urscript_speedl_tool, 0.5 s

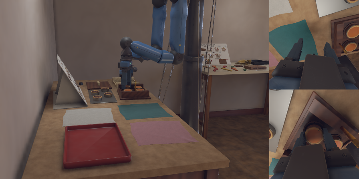R -53 410 1741, 1 100 0, 60 0 80, 52. L -46 320 1493, 0 100 0, 25 0 97, 64. Base. Camera 460, 0 24 97, 100 -1 0

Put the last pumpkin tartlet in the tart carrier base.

speedl(in_tool([0.001, 0.001, 0.014, 0.01, 0.01, 0.00]), a=5) # right
rq_move(119) # right
speedl(in_tool([0.000, 0.000, 0.000, 0.00, 0.00, 0.00]), a=5) # left
rq_move(81) # left
set_base([0.000, 0.000, 0.000])
